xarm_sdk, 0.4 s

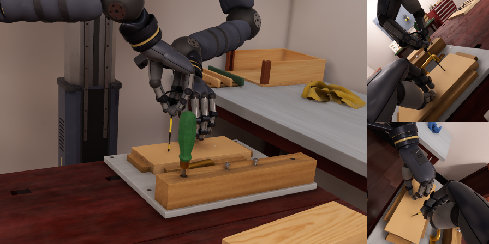R 458 -57 112, 0 -1 -100, 3 100 -1, 0, tips 14 47 122, 22 50 124, 4 52 125, -13 49 122, -27 50 110. L 431 9 37, 36 -13 -92, -87 32 -38, 2, tips 15 -39 124, 21 -56 125, 4 -56 125, -13 -56 121, -28 -58 109. Base. Camera 1334 -536 391, -82 49 -29, 49 87 7
right.set_servo_cartesian([457.9, -57.1, 112.3, -179.4, 0.1, 178.5])
right.set_gripper_position(0)
right.move_thumb(14.3, 47.4, 121.6)
right.move_index(21.6, 50.2, 123.6)
right.move_middle(4.5, 51.8, 124.7)
right.move_ring(-12.6, 48.9, 121.9)
right.move_little(-27.5, 50.2, 109.6)
left.set_servo_cartesian([430.8, 8.8, 37.4, -157.6, 0.1, -110.1])
left.set_gripper_position(15)
left.move_thumb(14.9, -38.9, 123.8)
left.move_index(21.4, -55.8, 125.0)
left.move_middle(3.9, -55.5, 125.4)
left.move_ring(-12.8, -56.0, 121.4)
left.move_little(-27.6, -58.3, 109.0)
base.move(0.0, 0.0, 0.0)

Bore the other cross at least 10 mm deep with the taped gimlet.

right.set_servo_cartesian([455.3, -48.8, 112.3, -179.7, 0.1, 128.9])
right.move_thumb(18.3, 64.5, 113.3)
right.move_index(20.4, 43.0, 120.2)
right.move_middle(4.4, 45.6, 121.4)
right.move_ring(-12.6, 48.8, 121.9)
right.move_little(-27.4, 50.2, 109.6)
left.set_servo_cartesian([430.1, 10.3, 29.8, -158.2, 0.2, -110.0])
left.set_gripper_position(131)
left.move_thumb(15.4, -25.8, 126.7)
left.move_index(21.0, -55.7, 125.0)
left.move_middle(4.0, -55.7, 124.7)
